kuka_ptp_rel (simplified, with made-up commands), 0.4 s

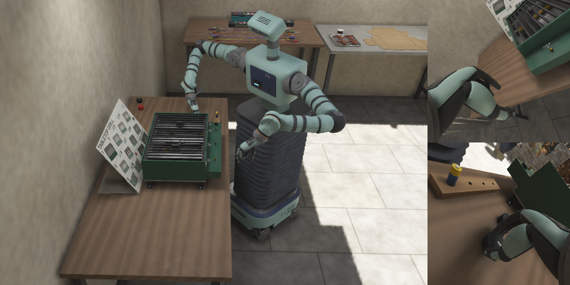R joints 9 89 -32 123 110 -39 -37, 335 -304 21, 0 0 -100, 39 92 0, 32, tips 13 16 104, 18 60 105, 4 61 105. L joints 54 81 -36 103 100 -72 36, 548 331 211, 0 0 -100, -94 34 0, 31, tips 13 -9 105, 12 -69 106, 5 -36 62. Torso joints 221. Base. Camera 1423 1152 1176, -52 -61 -59, -77 64 1

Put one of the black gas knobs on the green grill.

R: PTP_REL {A1 -0.19, A2 3.50, A3 2.00, A4 2.26, A5 2.80, A6 0.26, A7 0.65}
R: GRIP(16.3)
R: SET_thumb({thumb_x 0.3, thumb_y -4.1, thumb_z 1.3})
R: SET_index({index_x 0.4, index_y 0.9, index_z 1.2})
R: SET_middle({middle_x -0.1, middle_y -0.1, middle_z 0.6})
L: PTP_REL {A1 -0.05, A2 0.04, A3 0.03, A4 0.01, A5 0.02, A6 0.05, A7 -0.04}
